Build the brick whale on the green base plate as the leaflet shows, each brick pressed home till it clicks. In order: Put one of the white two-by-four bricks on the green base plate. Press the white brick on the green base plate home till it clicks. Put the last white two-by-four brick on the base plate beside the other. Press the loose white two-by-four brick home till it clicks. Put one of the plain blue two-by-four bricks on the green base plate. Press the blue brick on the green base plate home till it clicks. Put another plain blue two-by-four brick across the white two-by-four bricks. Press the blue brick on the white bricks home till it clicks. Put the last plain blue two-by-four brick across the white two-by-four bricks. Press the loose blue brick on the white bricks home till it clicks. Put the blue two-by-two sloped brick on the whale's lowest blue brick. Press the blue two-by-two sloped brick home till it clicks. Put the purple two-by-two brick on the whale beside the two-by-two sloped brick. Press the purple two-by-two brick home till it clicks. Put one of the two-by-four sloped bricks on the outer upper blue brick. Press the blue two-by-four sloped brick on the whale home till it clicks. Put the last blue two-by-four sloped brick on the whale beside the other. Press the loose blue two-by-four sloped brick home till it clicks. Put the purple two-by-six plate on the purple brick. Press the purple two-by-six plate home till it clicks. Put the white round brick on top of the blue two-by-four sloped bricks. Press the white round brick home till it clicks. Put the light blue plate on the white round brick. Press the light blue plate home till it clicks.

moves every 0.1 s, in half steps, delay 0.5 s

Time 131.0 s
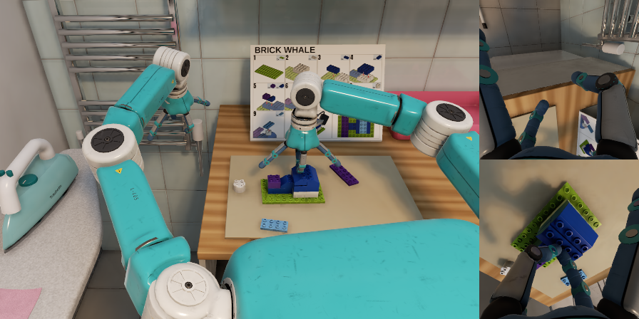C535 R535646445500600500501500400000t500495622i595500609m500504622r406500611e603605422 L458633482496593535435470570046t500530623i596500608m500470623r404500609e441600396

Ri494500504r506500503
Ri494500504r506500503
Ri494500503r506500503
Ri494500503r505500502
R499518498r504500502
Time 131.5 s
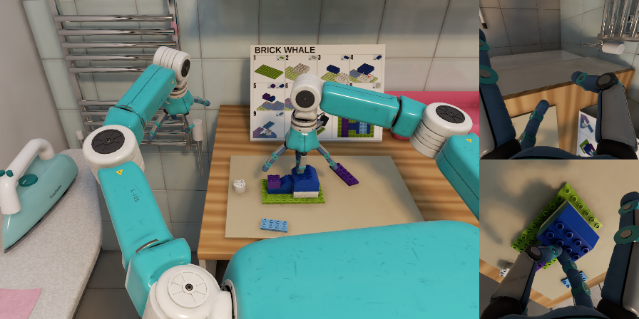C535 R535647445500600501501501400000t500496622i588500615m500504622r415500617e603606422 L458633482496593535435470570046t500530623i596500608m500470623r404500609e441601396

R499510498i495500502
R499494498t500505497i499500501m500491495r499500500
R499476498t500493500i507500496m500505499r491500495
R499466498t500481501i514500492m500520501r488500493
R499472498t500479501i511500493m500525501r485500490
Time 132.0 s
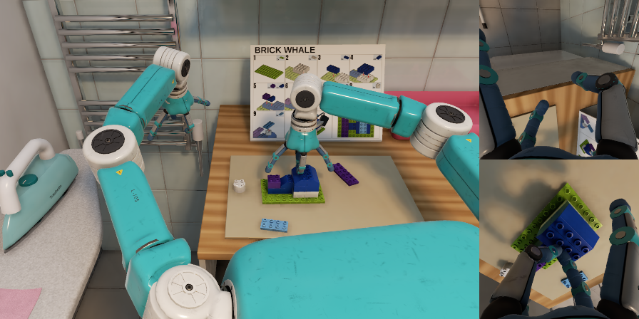C535 R535647445500600501501501400000t500496622i579500620m500504622r423500621e603606422 L458633482496593535435470570046t500530623i596500608m500470623r404500609e441601396

R500486500t500481501i511500492r487500491
R500494500i509500493
Rr494500496
hold
hold
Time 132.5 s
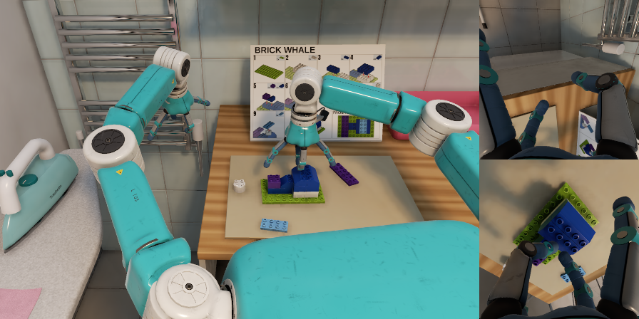C535 R535642445501600500501500400023t500481623i587500615m500517622r414500616e602603422 L458633482496593535435470570046t500530623i596500608m500470623r404500609e441601396

Rt500497501m500503501
Rt500487503m500513503
Rt500473504m500528504
Rt500466501m500536501
Rt500470497m500532497
hold
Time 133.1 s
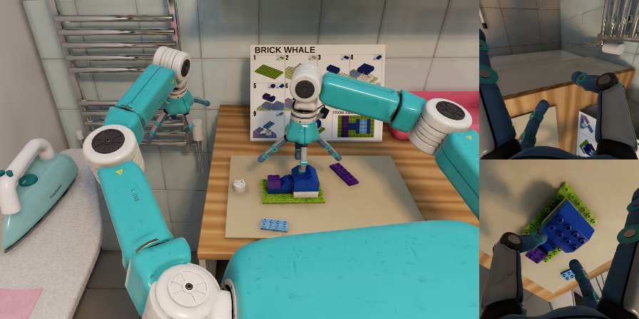C535 R535641445501600500501500400045t500471623i596500608m500529623r403500608e602603422 L458633482496593535435470570046t500530623i596500608m500470623r404500609e441601396

Rt500490497m500510497
hold
hold
R502494499t500503500m500498500
R502490499t500513500m500489500
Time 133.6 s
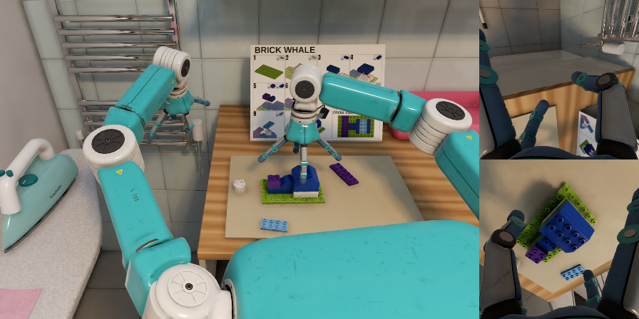C535 R535641445501600500501500400124t500431624i596500608m500569625r404500608e602603422 L458633482496593535435470570046t500530623i596500608m500470623r404500609e441601396

R499486498m500488500
R500486500501502502500t500511499m500490499
R505488502506506503500t500507499m500490499
R516490505511514508500t500506500m500489500e531486503
R535494513516532512500t500505500m500488500e562492504
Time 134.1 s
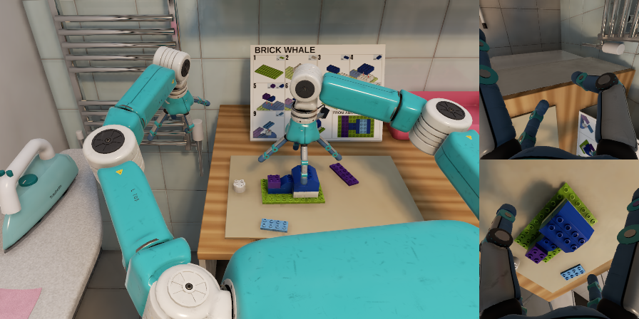C535 R535641445501600500501500400126t500429623i596500608m500571624r404500608e602603422 L458633482496593535435470570046t500530623i596500608m500470623r404500609e441601396

R549496523519548517500t500505500m500488500
R560498528518556520500t500506500m500488497
R565498530514562520500t500507500m500488494
R565498530504564516500t500508500m500488490
R566502532492564511500t500508499m500488491
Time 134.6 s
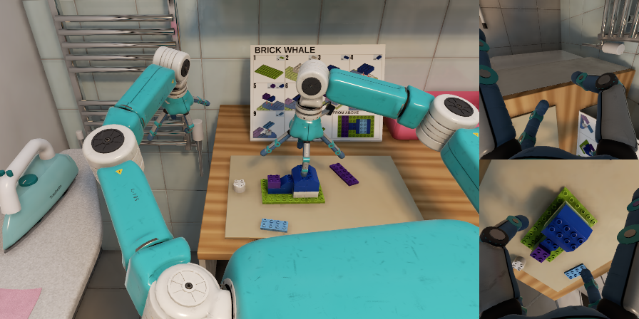C535 R538638446497600506492506400096t500444623i596500608m500554623r404500608e606601422 L458633482496593535435470570046t500530623i596500608m500470623r404500609e441601396

R564512533482564505500t500508497m500496495
R562526532474562499500t500510493m500496496
R555538529474554494500t500511490m500497498e501510502
R545548523476544490500t500511493m500500499
R528548514483528491500t500505499i498500502m500495498r501500501
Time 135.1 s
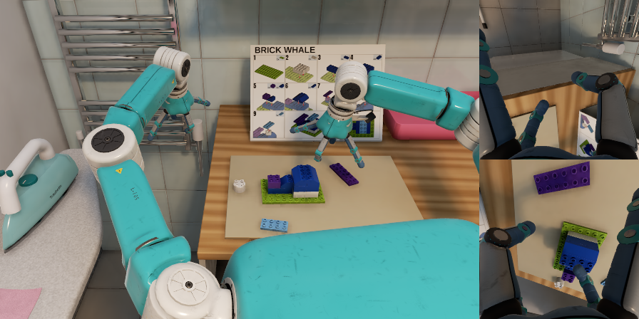C535 R554638455489597521440510421067t500454623i596500608m500535616r404500608e626602422 L458633482496593535435470570046t500530623i596500608m500470623r404500609e441601396

R513546507490514494500t500496502i500500499m500499500r501500500
R504536503t500498499
R500522500t500501496r499500499
R499510498500500500500t500505496i502500499r498500498
Rt500502499i502500498m500497499
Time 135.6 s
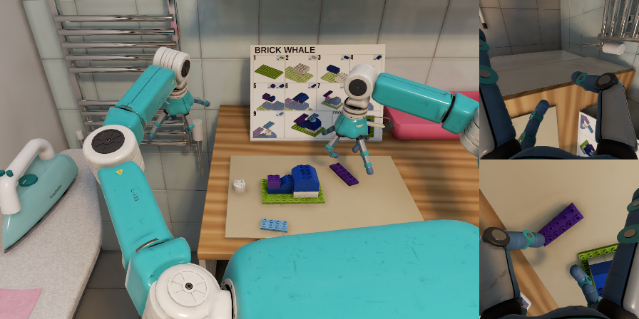C535 R569648462499600503409500459047t500470613i596500608m500530611r404500608e630606422 L458633482496593535435470570046t500530623i596500608m500470623r404500609e441601396

Rt500502499m500501500
Rt500499500m500498499
Rt500502499i498500502m500495498r499500499
R502504499t500504498i495500504m500493497r503500502
R502516499t500503499r505500504
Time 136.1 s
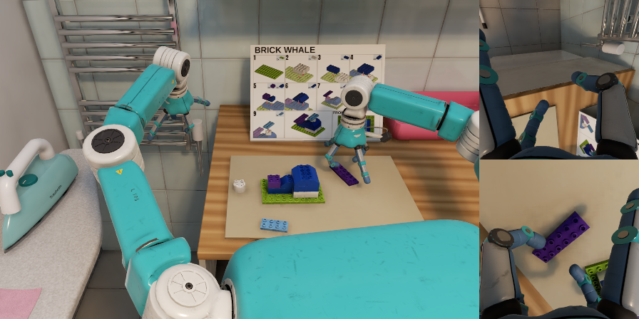C535 R570656463500600500407500463044t500471612i595500610m500528611r406500611e630610422 L458633482496593535435470570046t500530623i596500608m500470623r404500609e441601396

R500528500503500501500t500500501i502500498m500504502r498500498
R500534500t500504501m500499503r493500494
R502530499t500505501m500498503
R500520500m500496501
R499510498t500505500m500495500
Rt500504500m500495500
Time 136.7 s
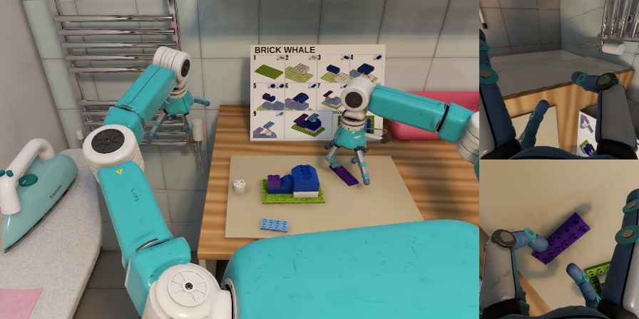C535 R570658463500600500407500463035t500474610i592500612m500522608r411500614e630611422 L458633482496593535435470570046t500530623i596500608m500470623r404500609e441601396

Rt500499500m500497500
Rt500500499i499500501m500497498r498500498
Rt500502497i496500504m500495496r501500501
Ri495500504r504500503
Rt500504498i495500504m500495497r505500504
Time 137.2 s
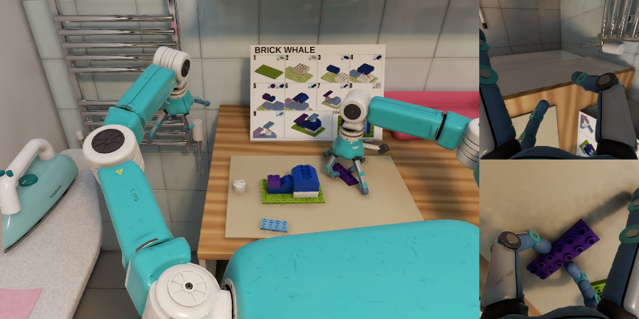C535 R570665463500600501407501463028t500479611i596500609m500520611r406500611e631615423 L458633482496593535435470570046t500530623i596500608m500470623r404500609e441601396

Rt500504499i495500504m500495498
Ri495500504r505500503
R500488500i494500504
R500474500
R500446500m500494497r505500503
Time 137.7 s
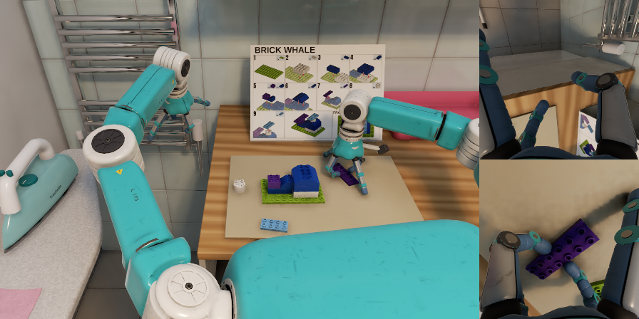C535 R570665463500600501407500463027t500479610i592500612m500519610r409500613e631615423 L458633482496593535435470570046t500530623i596500608m500470623r404500609e441601396

R499424498501500502500i496500502r506500503
R489412492506502506500e498452497
R474414490511506508500i496500502r504500502
R444424479515512510500
R418444468517518514500
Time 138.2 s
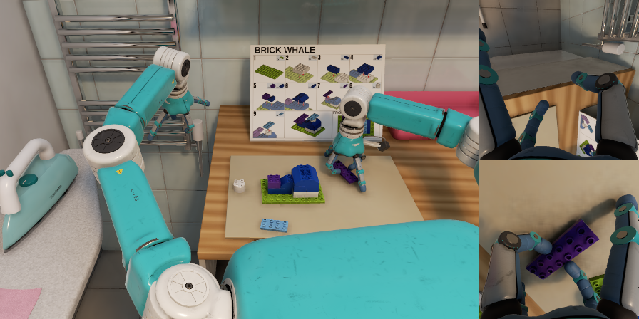C535 R570661463500600501407501463026t500479611i585500617m500519611r415500617e631614423 L458633482496593535435470570046t500530623i596500608m500470623r404500609e441601396

R401468462517522514500
R390486459511524512500
R385500459498524505500
R386508461486524496500e386492493
R395520465479522491500
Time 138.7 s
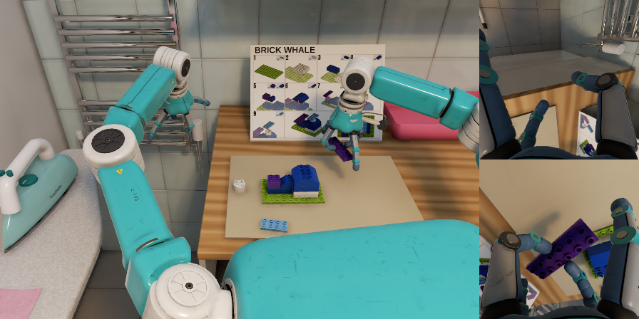C535 R561640460494599510405497469026t500479611i581500619m500519611r421500620e628603421 L458633482496593535435470570046t500530623i596500608m500470623r404500609e441601396

R411532468478518489500
R442542478481512490500
R468540488487506493500
R488532495494502497500
R497520499
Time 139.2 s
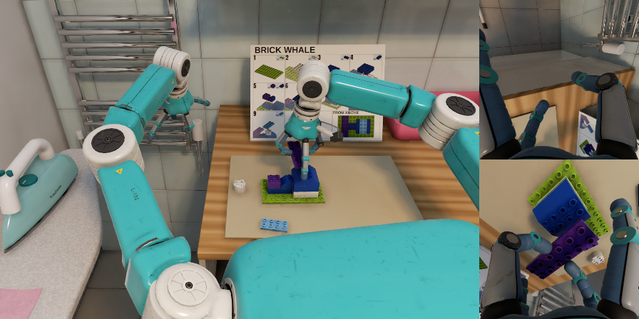C535 R528640449494599510400495493026t500479611i580500619m500519611r421500620e599600421 L458633482496593535435470570046t500530623i596500608m500470623r404500609e441601396

R500510500
hold
hold
hold
R500498500
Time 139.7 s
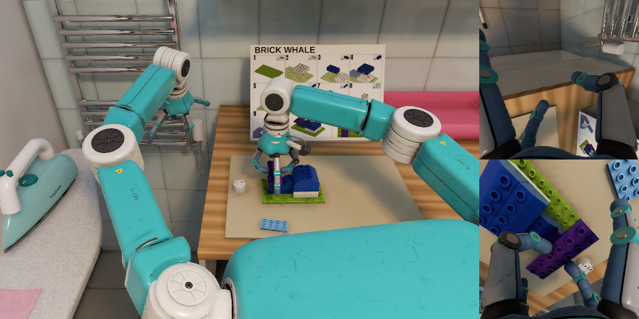C535 R520649445500600500400500499026t500479611i580500619m500519611r421500620e586605418 L458633482496593535435470570046t500530623i596500608m500470623r404500609e441601396

R500502500502500499500
R500506500
R500508500
R500506500
R499504498
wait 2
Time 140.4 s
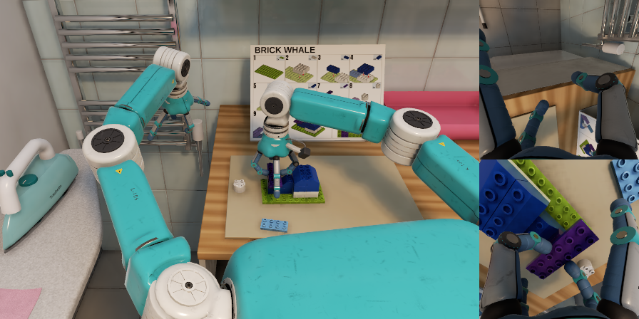C535 R520651445501600501400501499026t500479611i580500619m500519611r421500620e586606418 L458633482496593535435470570046t500530623i596500608m500470623r404500609e441601396

Rt500503498i499500501m500496498
Rt500501500i499500500m500499500
Rt500499500i500500499m500501500
Rt500498500i501500500m500502500
Rt500496500m500504500
Rt500495500m500505500
Rt500496500i507500496m500506500r492500495
Rt500498500i509500494r487500492
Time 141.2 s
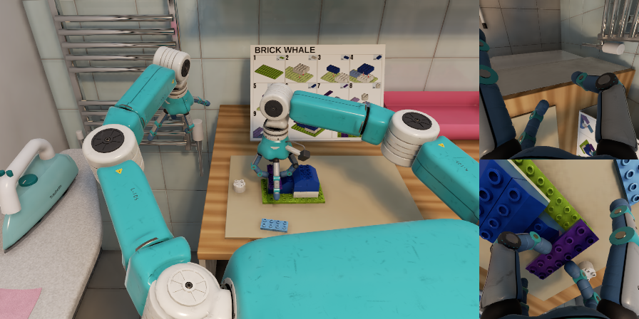C535 R520652446500600501400501499027t500479611i579500620m500519611r421500620e586607418 L458633482496593535435470570046t500530623i596500608m500470623r404500609e441601396

Ri511500492r487500491
Ri509500493r490500493
R502496499i507500494r494500495
R502490499
R500484500t500505500m500496500r497500498
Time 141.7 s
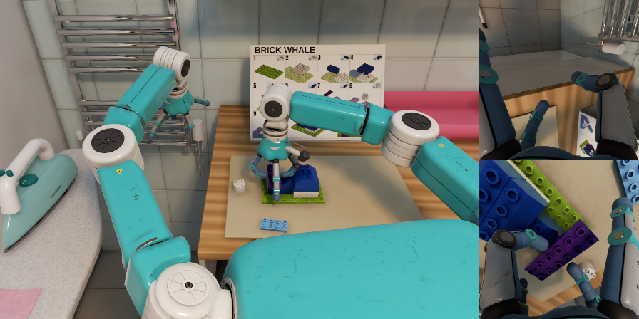C535 R519653445501600501400501499037t500474611i584500618m500524611r418500618e586607418 L458633482496593535435470570046t500530623i596500608m500470623r404500609e441601396

R500482500m500495500
R499484498t500505500i501500499
R502488499t500503500m500495500
Rt500503500m500495500
Rt500503500m500495500
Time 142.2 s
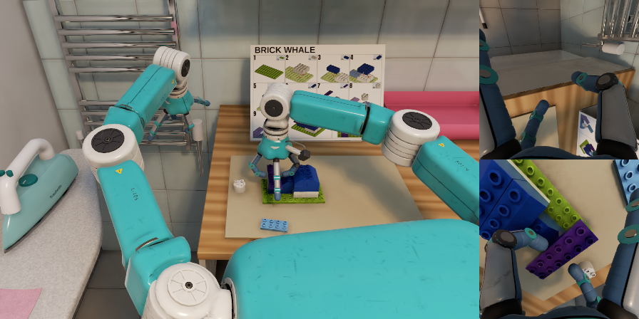C535 R520652445500600501400500499039t500473611i595500609m500526611r405500610e586607418 L458633482496593535435470570046t500530623i596500608m500470623r404500609e441601396

Rt500503500m500495500
Rt500504500m500495500
Rt500504500m500495500
Rt500504500m500495500
Rt500504500m500495500
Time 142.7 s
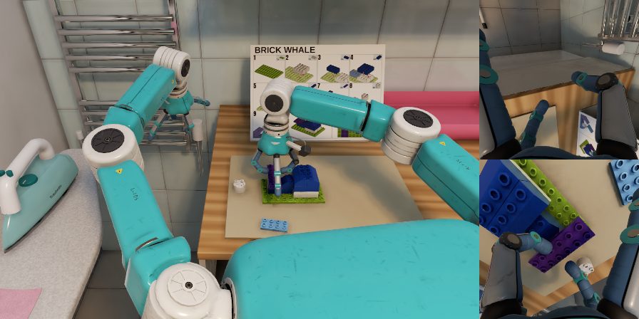C535 R520649445500600501400500499025t500480611i596500608m500518611r404500608e586606418 L458633482496593535435470570046t500530623i596500608m500470623r404500609e441601396

Rt500504500m500495500
Rt500505500m500495500
Rt500505500m500495500
R502500499t500505500m500495500
R502506499t500505500m500495500
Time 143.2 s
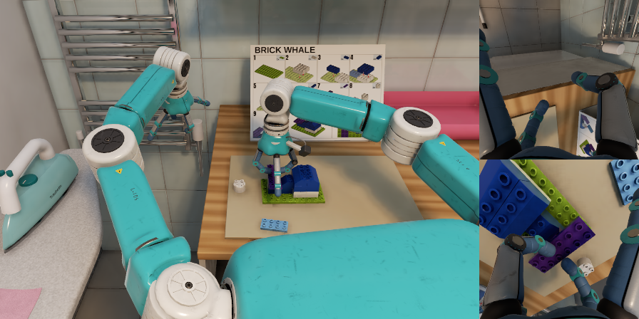C535 R520649446501600501400501499014t500485611i596500608m500512611r404500608e586606418 L458633482496593535435470570046t500530623i596500608m500470623r404500609e441601396

R500514500t500505500
R500520500t500502499m500497498
R501524497t500504497i498500502m500494495r502500502
R501526497t500505496i495500504m500491494r505500504
R502528499m500491495r507500505
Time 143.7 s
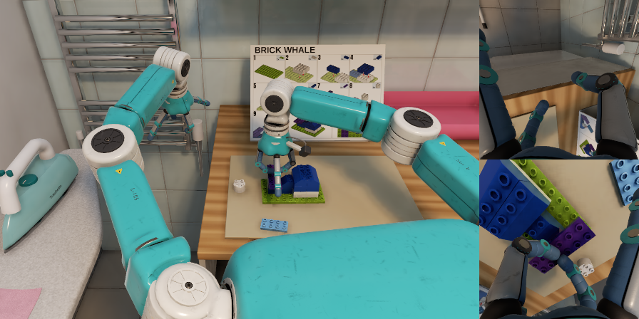C535 R520650445501600501400501499000t500492611i596500608m500506612r404500608e586606418 L458633482496593535435470570046t500530623i596500608m500470623r404500609e441601396

Ri495500504r506500505
R500526500i495500504r505500504
Ri495500504r506500504
Ri494500504
R500524500i494500504r505500503
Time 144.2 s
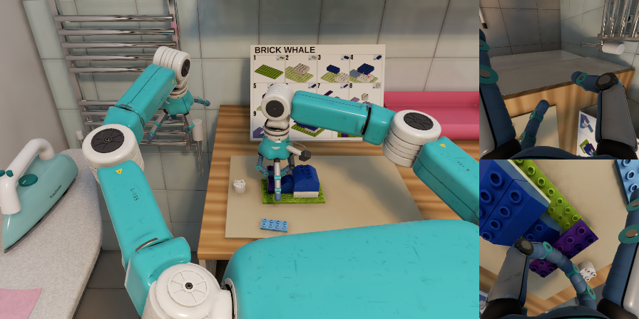C535 R520652446500600501400500499000t500495608i594500611m500504609r407500611e587607419 L458633482496593535435470570046t500530623i596500608m500470623r404500609e441601396

R500514500i494500504r506500503
R500500500m500492497r505500503
R500470500t500498501i501500499m500500499r499500500e498478497 L498492501
R502436499t500486502i509500494m500514502r490500494 L502484499
R503414498501500502500t500480502i511500492m500523501r489500492 L510482490502500499500
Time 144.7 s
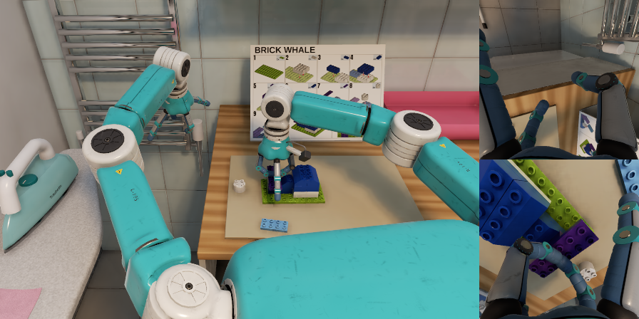C535 R520653446500600502400500499000t500495608i586500616m500504608r415500617e587608418 L458633482496593535435470570046t500530623i596500608m500470623r404500609e441601396

R507418501504496503500t500480502i511500492m500523502r492500494 L520492479501500497500
R527442512509486504500i507500494 L543512462500500496500
R553466521517476506500r496500497 L567530444499502494500
R582484532525462507500i502500498 L583542431499502494500
R602494539528452505500e632500522 L589550422497500495500
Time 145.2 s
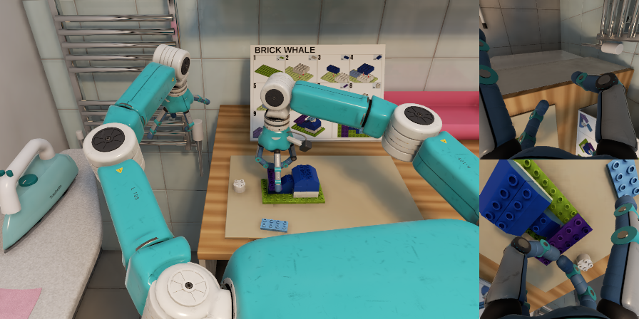C535 R520641446500600501400500499015t500484611i589500614m500513610r411500615e586601417 L459631481496593536435470570046t500530623i596500608m500470623r404500609e441600395

R611498543529446502500t500500499r497500497e638506512 L593552420489500492500e493528499
R614498544528446500500r497500497e629508501 L592550423480502488500
R612498545525446495500r497500497 L581546432474504487500
R612498545521446488500r498500498 L566538442473504485500
R613498546514448480500 L545524461479502487500
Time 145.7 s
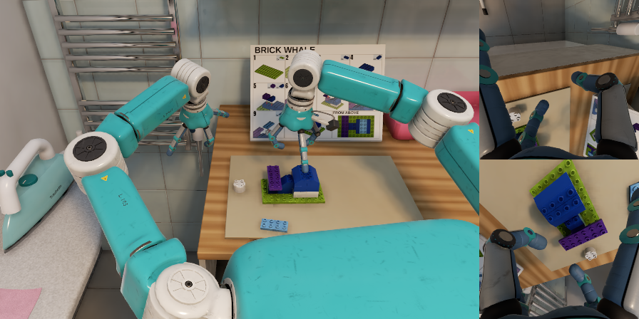C535 R534633452494599515403498476043t500472612i596500609m500528611r408500612e600597420 L474638468500593536434473571046t500530623i596500608m500470623r404500609e434602392

R613498546510448476500r498500498 L523512480485502490500
R611498546509448475500r498500498
R610498544510450474500 L502498499497500499500
R599498541509456475500e543496478
R583498534506462478500
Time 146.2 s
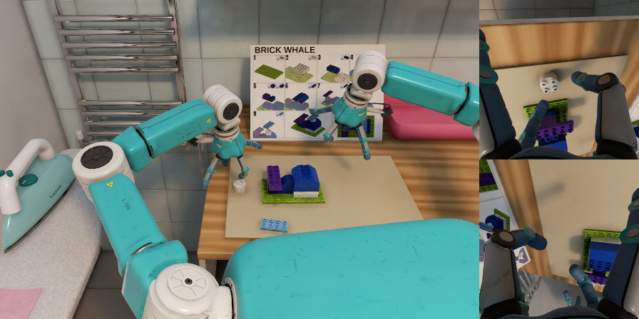C535 R568633466487594532431515429043t500472611i596500609m500528612r408500613e638600418 L496651449512598516434496575046t500530623i596500608m500470623r404500609e435610394

R554496522505474484500r496500497
R526498510504486491500
R509498504
Rr497500497
Rr497500497
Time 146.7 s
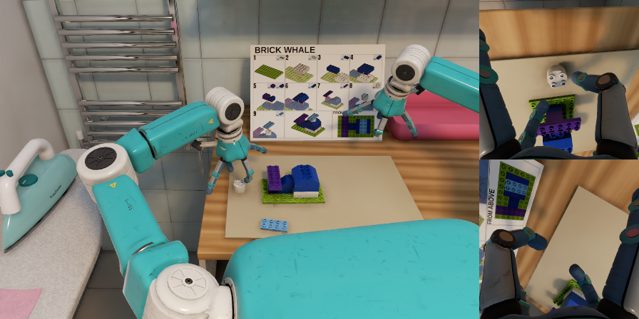C535 R595633477494594535472532409043t500472611i596500609m500528612r410500614e652601412 L497652448514598512434500575046t500530623i596500608m500470623r404500609e436611395

R499498498r497500497
Rr498500498
L502502499500494500500
L503508498500486500500
Rr498500498 L503518498500480500500
Rr498500498 L504524500501478497500
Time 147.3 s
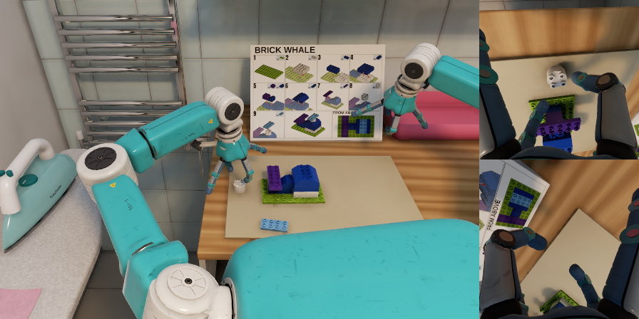C535 R599633479496593536479534409043t500472611i596500609m500528612r407500612e653601412 L497652448514598512434500575046t500530623i596500608m500470623r404500609e436611395

Rr498500498 L503528501501484497500
L502528499500494500500t500495500m500504500
L501520497m500505500
L502512499t500495500m500505500
L500506500t500495500m500505500
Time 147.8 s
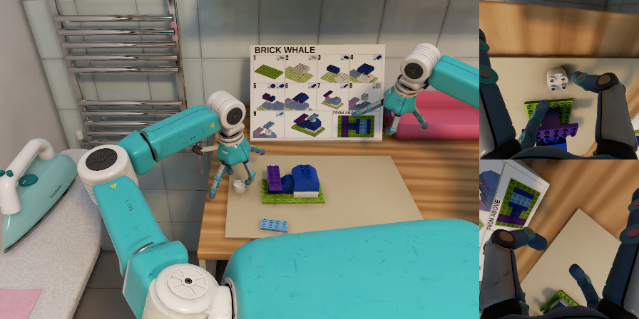C535 R599633479496593536479534409043t500472611i596500609m500528612r409500613e653601412 L498655448513598514425500566046t500530623i596500608m500470623r404500609e436612395

Lt500495500m500505500
L499498498t500495500m500505500
Lt500495500m500505500
L499496498t500499499m500502499
L500486500t500496498i499500501m500507497r501500501
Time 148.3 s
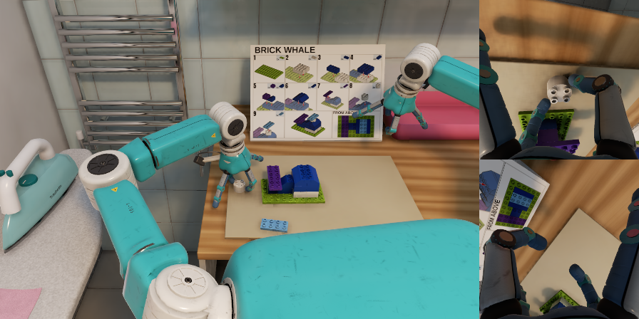C535 R599633479496593536479534409043t500472611i596500609m500528612r410500614e653601412 L498661448512598514423500564036t500524623i596500608m500475623r404500609e436615395

L502472499t500492496i496500503m500512494r504500503
L502448499t500490496i495500504m500514494r505500504
L503424498503498501500i495500504r505500504
L514416497507500501500i495500504r505500504
L534422495514502501500i495500504r505500504
L569446491517504502500i494500504r506500504
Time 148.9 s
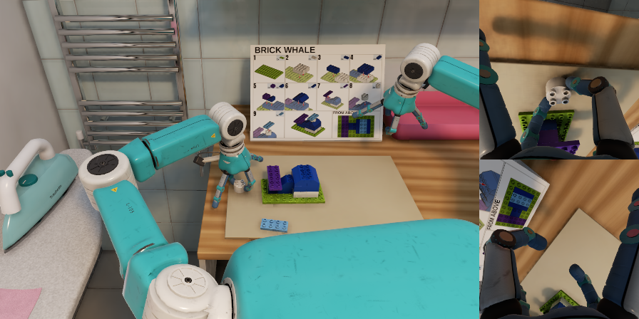C535 R599633479496593536479534409043t500472611i596500609m500528612r410500614e653601412 L498660448512598514423500564029t500521623i596500608m500479623r404500609e436614395

L600472490517506502500i494500504r506500504
L618492489510508501500i494500504r506500504
L623500490501508502500i494500503r506500503
L614504491489508501500i494500503r506500503
L596508492482508501500i494500503r506500503
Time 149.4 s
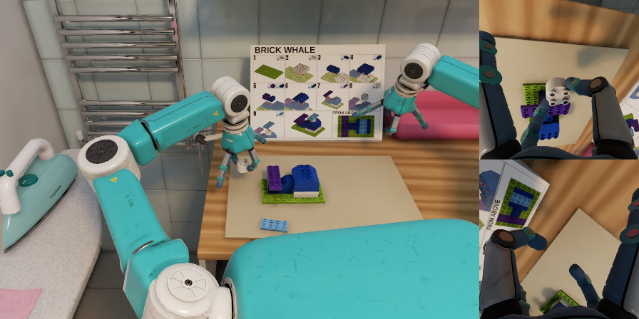C535 R599633479496593536479534409043t500472611i596500609m500528612r410500614e653601412 L502642448512597520423496564027t500520623i589500614m500479623r411500614e438605396

L562508495483506498500
L530504497487504498500i496500502r504500502
L511500499
hold
hold
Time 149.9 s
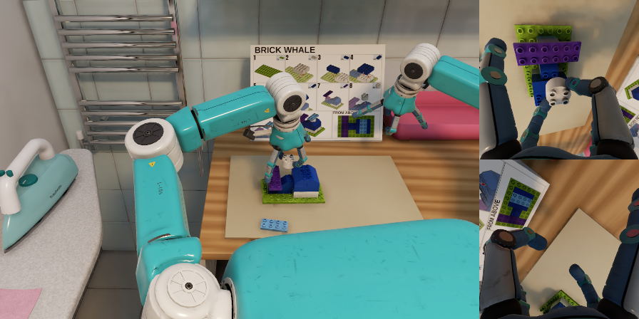C535 R599633479496593536479534409043t500472611i596500609m500528612r410500614e653601412 L532640445512597523428493569027t500520623i581500619m500479623r420500619e461602404

hold
L500500500
L501504502
L499510503
L499512503
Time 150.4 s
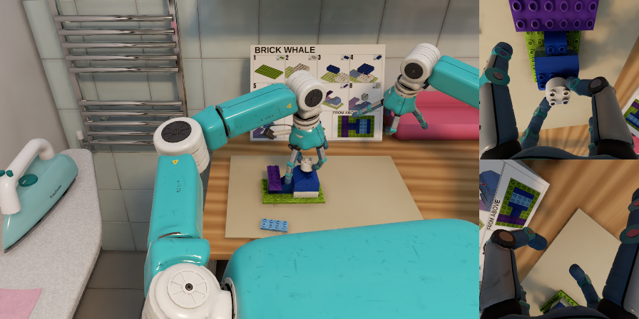C535 R599633479496593536479534409043t500472611i596500609m500528612r410500614e653601412 L541641445513598513430500572027t500520623i576500621m500479623r425500622e471603406

L500510500
L500506500
L500502500
hold
hold
Lt500495498m500506498
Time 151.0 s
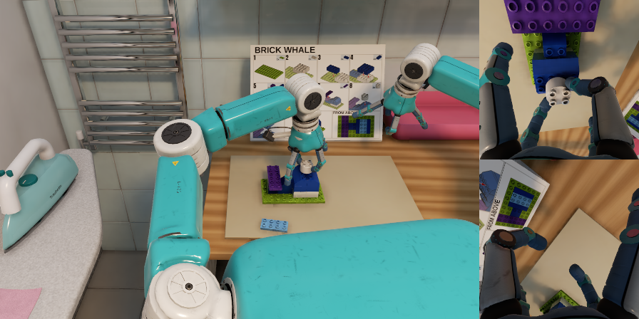C535 R599633479496593536479534409043t500472611i596500609m500528612r410500614e653601412 L541643445513598513430500572027t500520623i576500622m500479623r425500622e470604406

Lt500501500m500501500
Lt500502500m500499500
Lt500503500m500497500
Lt500503500m500496500
Lt500503500
Li504500498m500498500r496500498
Lt500502500i512500494r489500494
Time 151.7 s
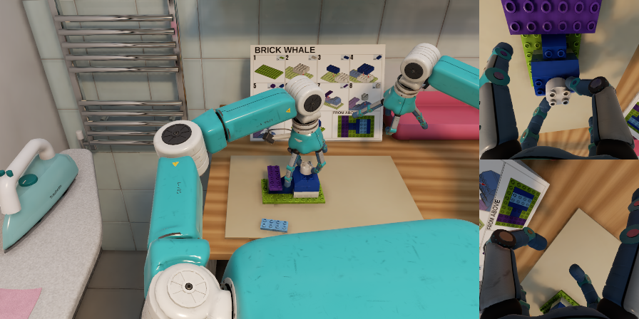C535 R599633479496593536479534409043t500472611i596500609m500528612r410500614e653601412 L541644445513598513430500572029t500520623i576500622m500479623r425500622e470605406

L499492498i514500492r488500494
L499480498i511500493r489500493
L501472497t500495500i512500491m500505500r487500491
L502470499t500495500
L502476499t500495500i506500495
L500488500497500502500t500495500m500505500
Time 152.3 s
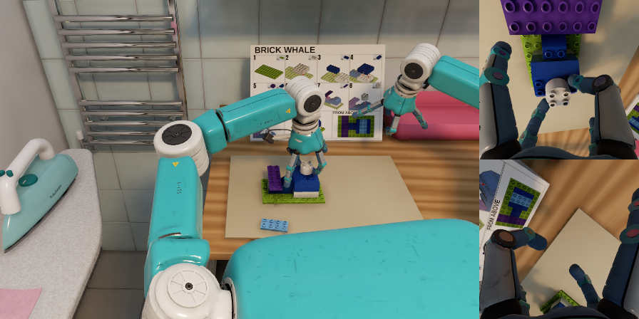C535 R599633479496593536479534409043t500472611i596500609m500528612r410500614e653601412 L541645445513598513430500572037t500525623i579500620m500475623r421500620e470605406

L500496500494500506500t500495500m500505500
L502498499494500506500t500495500m500505500
L501496497492500507500t500495500m500505500
L501498497493500508500t500495500m500505500
L502498499493500508500t500495500m500505500
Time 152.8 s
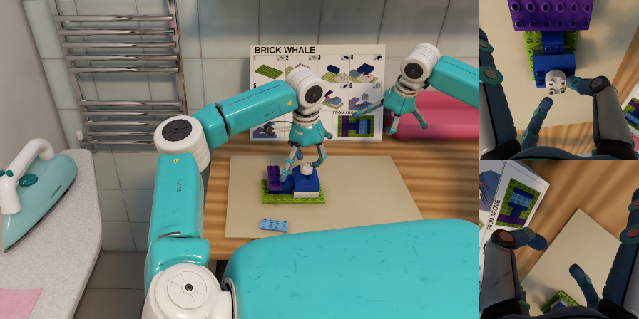C535 R599633479496593536479534409043t500472611i596500609m500528612r410500614e653601412 L541639445513598513430500572029t500521623i596500609m500479623r405500609e471602405

L502498499493500508500t500495500m500505500
L500496500492500507500t500495500m500505500
L500496500492500507500t500495500m500505500
L502498499494500506500t500495500m500506500
Lt500495500m500506500
